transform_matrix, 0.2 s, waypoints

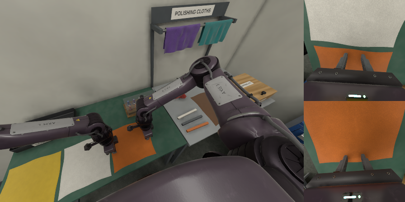R 402 -104 20, 0 0 -100, 100 0 0, 42. L 402 106 20, 0 0 -100, 100 0 0, 42. Base. Camera 129 -30 684, 61 -25 -75, -38 -92 0
right matrix: 0.002 1.000 -0.001 0.402 1.000 -0.002 0.004 -0.104 0.004 -0.001 -1.000 0.020; gripper: 0.042
left matrix: -0.002 1.000 0.005 0.402 1.000 0.002 0.000 0.106 0.000 0.005 -1.000 0.020; gripper: 0.042
base: 0.000 0.000 0.000

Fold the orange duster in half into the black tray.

right matrix: 0.002 1.000 -0.001 0.402 1.000 -0.002 0.004 -0.104 0.004 -0.001 -1.000 0.018
left matrix: -0.012 1.000 -0.003 0.402 1.000 0.012 0.003 0.106 0.003 -0.003 -1.000 0.020
